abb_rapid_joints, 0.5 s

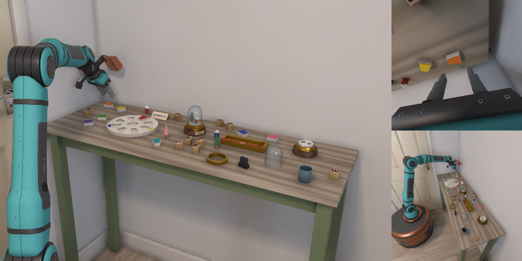R joints -20 16 89 -25 51 49, 878 226 63, 52 -16 -84, 29 96 0, 49. Camera -723 -836 662, 86 34 -38, 37 -93 1
MoveAbsJ [-20.5,15.7,88.9,-25.1,51.1,49.4], vmax, fine, tool0;
g_MoveTo 49.1;

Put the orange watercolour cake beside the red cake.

MoveAbsJ [-20.3,16.3,92.2,-26.0,47.1,50.8], vmax, fine, tool0;
